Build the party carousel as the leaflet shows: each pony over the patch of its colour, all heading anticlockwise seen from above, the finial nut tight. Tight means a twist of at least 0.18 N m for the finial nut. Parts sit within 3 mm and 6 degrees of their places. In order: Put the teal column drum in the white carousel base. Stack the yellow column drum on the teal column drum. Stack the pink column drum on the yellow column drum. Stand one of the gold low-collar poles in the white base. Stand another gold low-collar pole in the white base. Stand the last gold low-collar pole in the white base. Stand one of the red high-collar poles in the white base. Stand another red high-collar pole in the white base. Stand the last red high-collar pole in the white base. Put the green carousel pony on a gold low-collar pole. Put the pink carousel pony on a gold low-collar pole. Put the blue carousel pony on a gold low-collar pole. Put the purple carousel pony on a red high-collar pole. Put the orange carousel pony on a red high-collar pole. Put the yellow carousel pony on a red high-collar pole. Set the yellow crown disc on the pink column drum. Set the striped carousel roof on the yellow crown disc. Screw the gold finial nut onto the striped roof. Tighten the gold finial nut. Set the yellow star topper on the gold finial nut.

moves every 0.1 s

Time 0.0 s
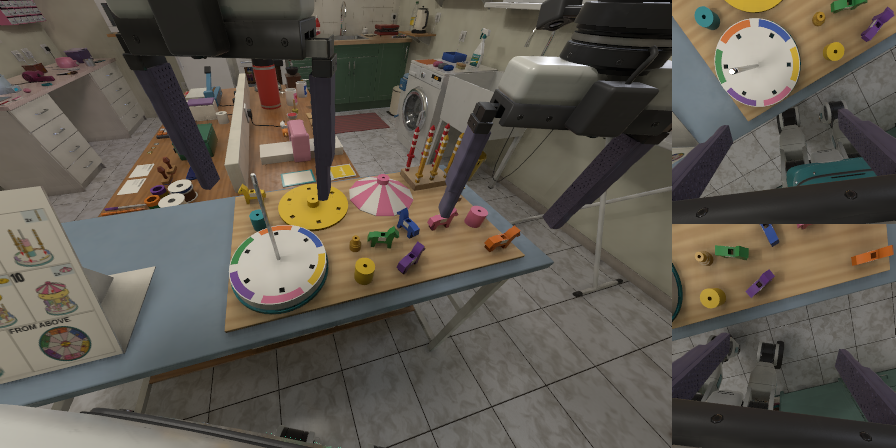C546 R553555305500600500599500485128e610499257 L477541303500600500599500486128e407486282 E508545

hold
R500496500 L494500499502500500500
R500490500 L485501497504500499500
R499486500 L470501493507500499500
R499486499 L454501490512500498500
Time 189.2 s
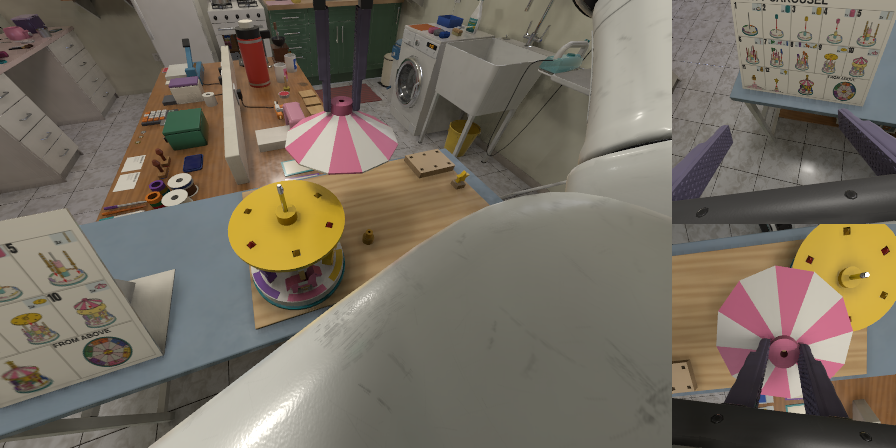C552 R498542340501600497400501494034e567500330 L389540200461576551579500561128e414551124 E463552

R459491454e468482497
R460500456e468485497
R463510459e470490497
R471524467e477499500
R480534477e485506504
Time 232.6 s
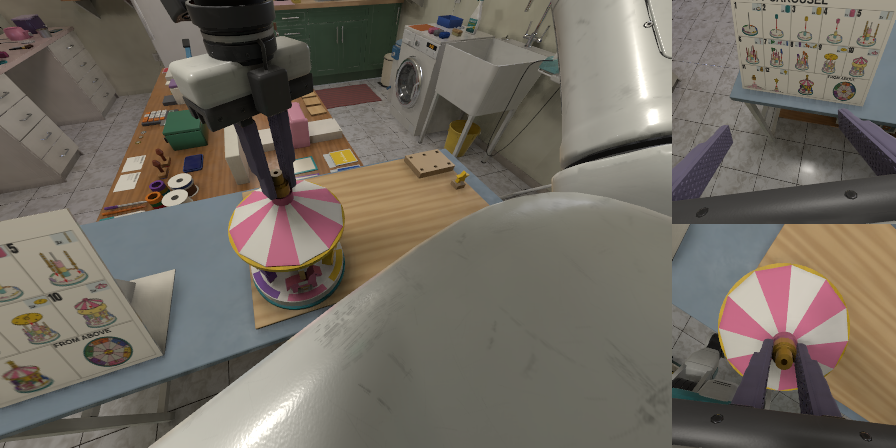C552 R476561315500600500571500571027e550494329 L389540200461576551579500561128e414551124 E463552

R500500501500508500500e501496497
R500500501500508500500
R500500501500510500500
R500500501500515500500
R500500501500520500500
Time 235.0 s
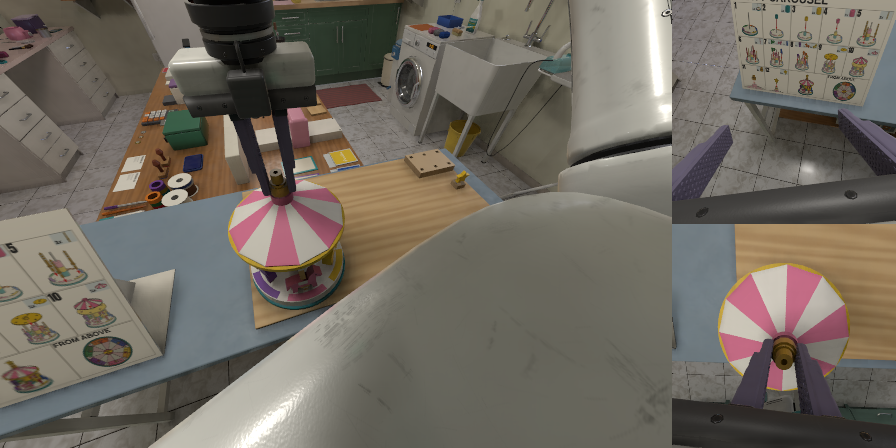C552 R476561315500600500598500521027e550490326 L389540200461576551579500561128e414551124 E463552

hold
hold
hold
hold
hold
hold
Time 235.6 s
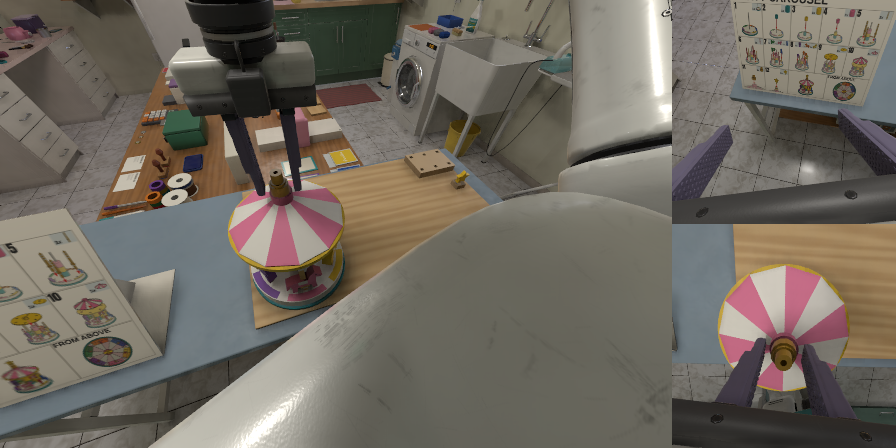C552 R476561315500600500598500520044e550490326 L389540200461576551579500561128e414551124 E463552

R501491499e502494496
R502480500e504491494
R507467502500498500500e509491493
R514461505500495500500e515493493
R528467510501489501500
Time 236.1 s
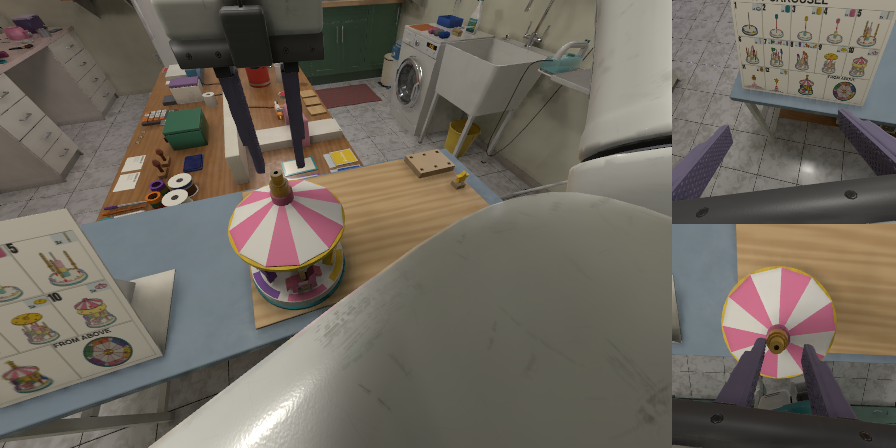C552 R479549316500600500597500523044e554487323 L389540200461576551579500561128e414551124 E463552

R542480514501485500486
R553497518501482500500
R558510520502479500500e555530503
R559519520502479500500e556537499
R558524520502479500500e553544496
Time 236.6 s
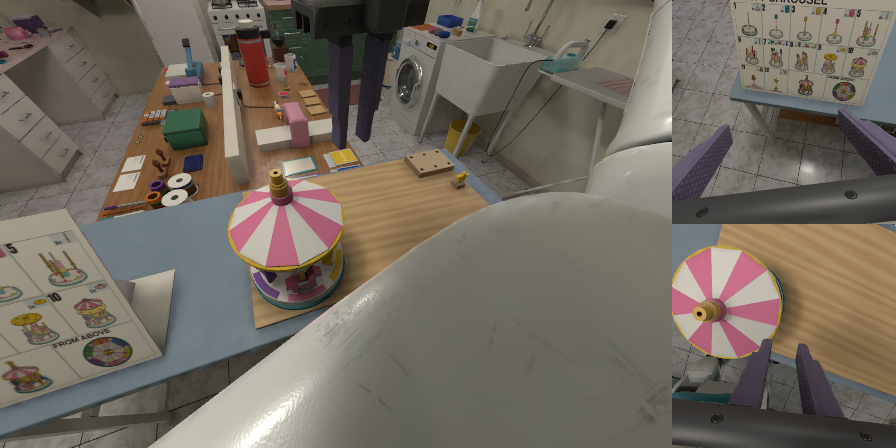C552 R507548325497600503584501555030e581500324 L389540200461576551580500561128e414551124 E463552

R556527521501479500500e549548492
R555527523501480500500
R554527525502480500500
R553528527502479500500
R552528529502479500500
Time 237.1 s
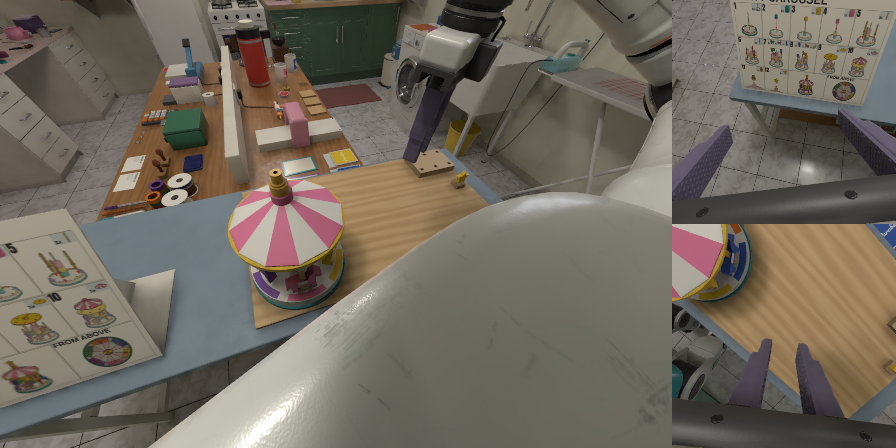C552 R536562338493600503557501582030e605528316 L389540200461576551580500561128e414551124 E463552

R551528531501479500500
R550528533501480500500
R549528535502480500500e511527482
R547527537502479501500e508519485
R545527539501479501500
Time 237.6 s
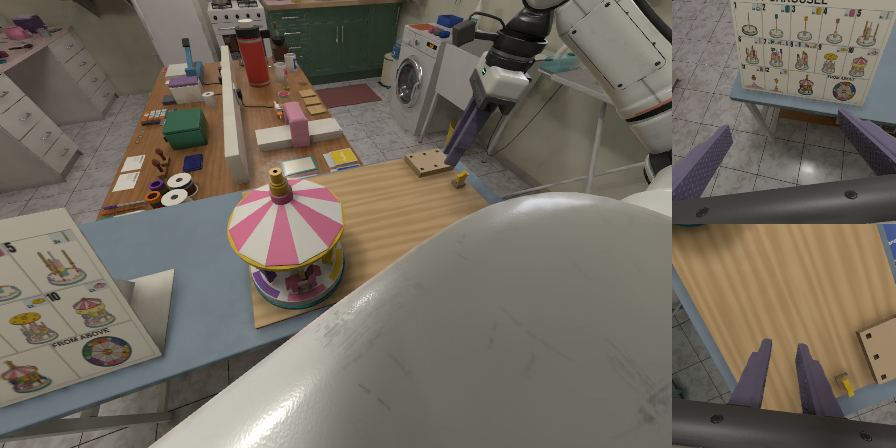C552 R562576356489599501521501598030e614544305 L389539200461576551580500561128e414551124 E463552

R545528540501480500500
R544529540502481500500
R542528539502481500500
R540528538502482501500
R537530535501483501500
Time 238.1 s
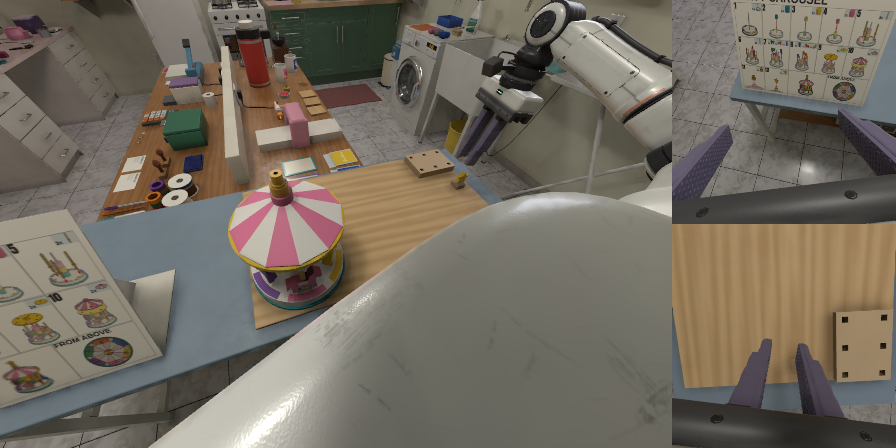C552 R585592376486599497485501599030e613541307 L389540200461576551580500561128e415551124 E463552

R533531531501485500500
R523527521502490499500
R512520512
R504511505502499499500
R502504502
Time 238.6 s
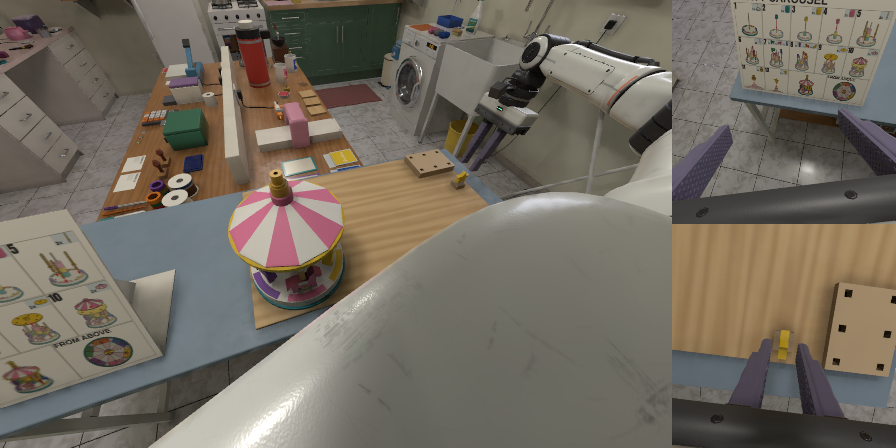C552 R595604385486599495470501595030e608536314 L389540200461576551579500561128e414551124 E463552

hold
R500500501
hold
hold
R500505500500498500500
R500512500500497500500
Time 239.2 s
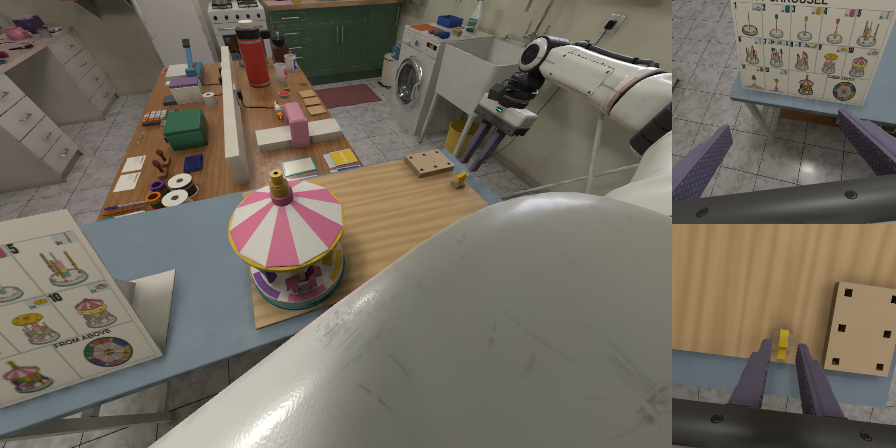C552 R595605386487599496469500595030e608536314 L389540200461576551579500561128e415551124 E463552

R500520500
R500525500
R500521500
R500513500
R500506500
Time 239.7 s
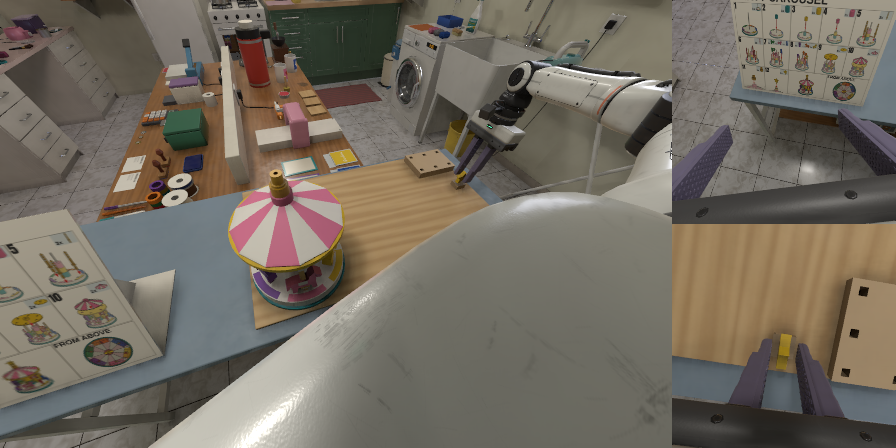C552 R595615385487599495467500594030e607536315 L389540200461576551580500561128e414551124 E463552

hold
hold
R500500500500500500470
hold
hold
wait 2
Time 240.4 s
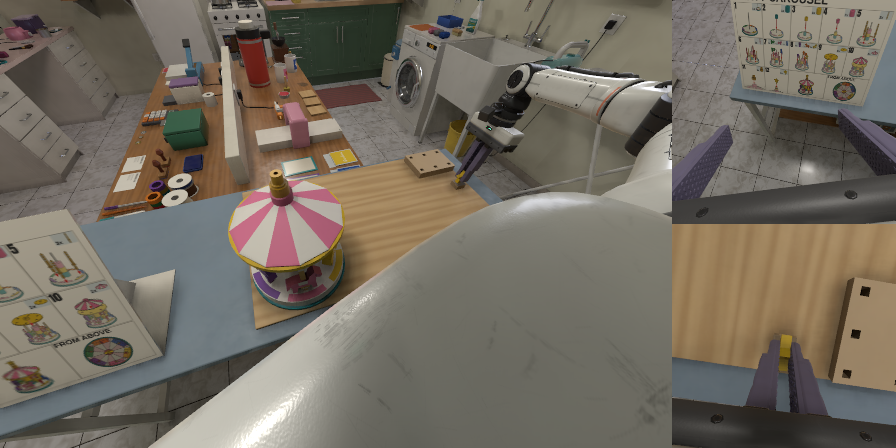C552 R595616385487599495467500594011e607536315 L389540200461576551579500561128e415551124 E463552

hold
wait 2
R500492500
R499483500
R494477496
R486475492
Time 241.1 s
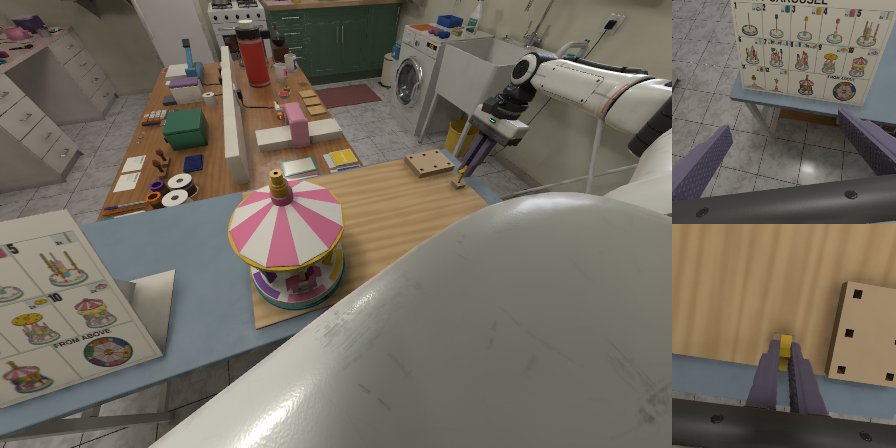C552 R594610385487599496467500595011e608536313 L389540200461576551579500561128e414551124 E463552

R472472484
R460468477
R454467472
R451468470
R450469469
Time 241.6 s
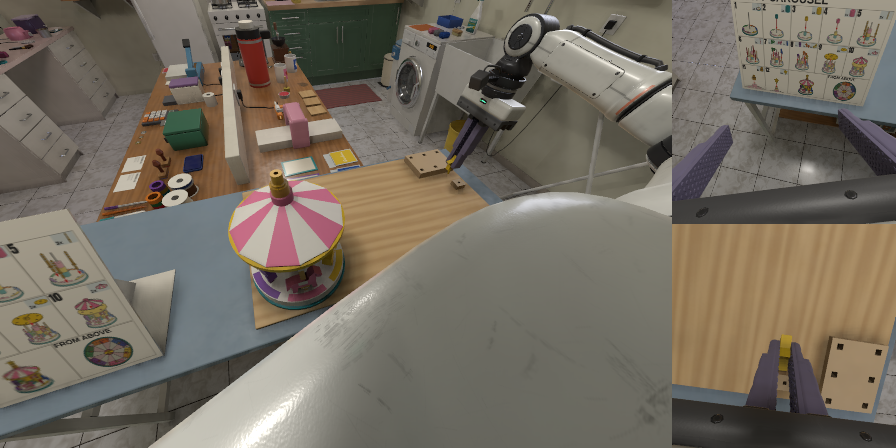C552 R574593373488599497468499595011e612539308 L389540200461576551579500561128e414551124 E463552

R449470469
R448470469
R448470469
R448471470
R448472469
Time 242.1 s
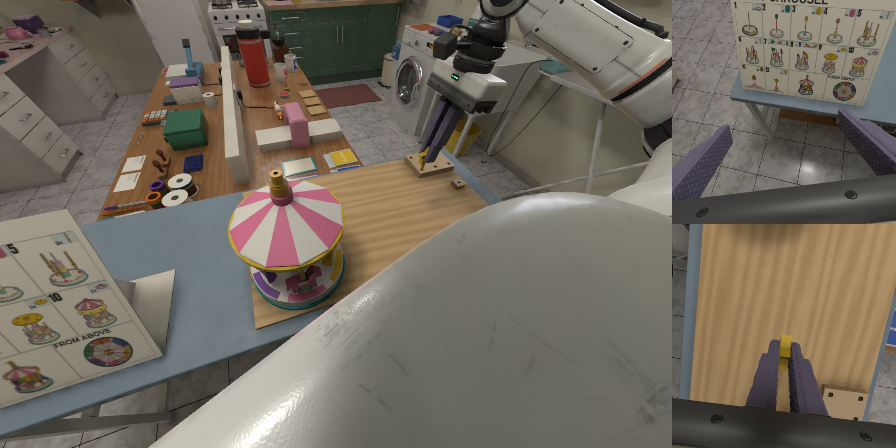C552 R547576357487599497468499595011e609535313 L389540200461576551579500561128e414551124 E463552

R448472469
R447472469
R447472469499500501500e473470520
R448473469
R450473470
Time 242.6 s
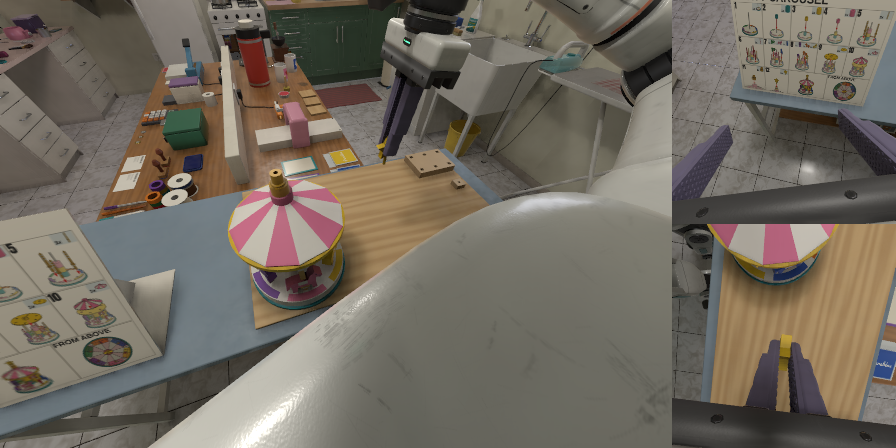C552 R519561340487599497468499595011e595520323 L389540200461576551579500561128e414551124 E463552

R450474470
R450475470
R450476471499501501500e457466508
R451478471e457467504
R453479472e456471501
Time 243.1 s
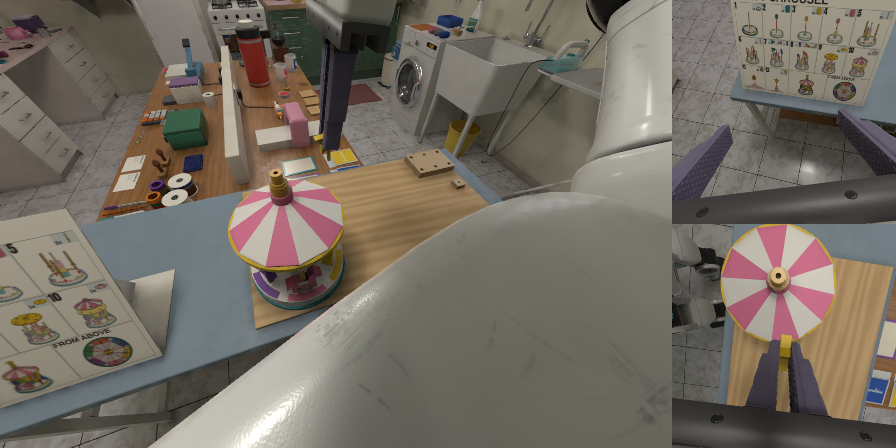C552 R493548324487599496469500595011e573503329 L389540200461576551579500561128e414551124 E463552

R457483475e459476498
R462489478
R475498486
R489505493
R497505498
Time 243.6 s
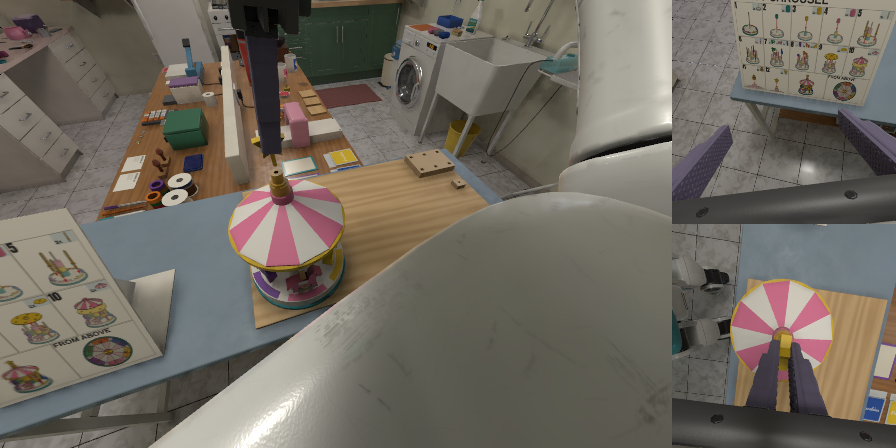C552 R476543315487599496469500595011e557495329 L389540200461576551579500561128e414551124 E463552

hold
hold
hold
R501501501
R501502501
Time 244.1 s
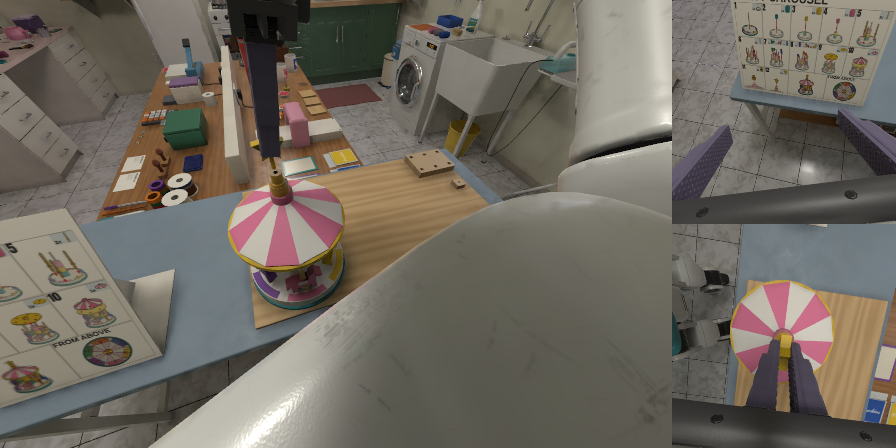C552 R476544314486599496468500595011e557495329 L389540200461576551580500561128e414551124 E463552

R501504501
R500505501
R500505500
R500506500
R500506500
